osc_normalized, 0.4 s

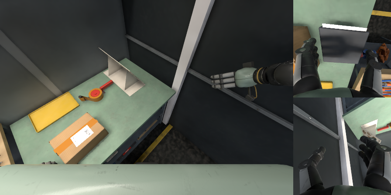R 524 -377 406, 61 25 -75, -32 94 5, 92, tips 0 -56 145, 23 54 147, 0 54 147, -23 54 146. L 123 557 89, 0 0 -100, -73 68 0, 126, tips 0 75 145, 23 -73 147, 0 -74 147, -23 -75 147. Base. Head 0 55. Camera 124 1 824, 57 0 -82, 0 -100 0

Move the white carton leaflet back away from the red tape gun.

[-0.001, -0.001, 0.000, 0.000, 0.000, 0.000, -0.46, 0.000, 0.000, 0.000, 0.000, 0.000, 0.000, 0.000, 0.000, 0.000, 0.000, 0.000, 0.000, -0.159, -0.167, 0.326, 0.000, 0.000, 0.000, -1.00, 0.000, 0.000, 0.000, 0.000, 0.000, 0.000, 0.000, 0.000, 0.000, 0.000, 0.000, 0.000, 0.000, 0.000, 0.000, 0.000, 0.000]
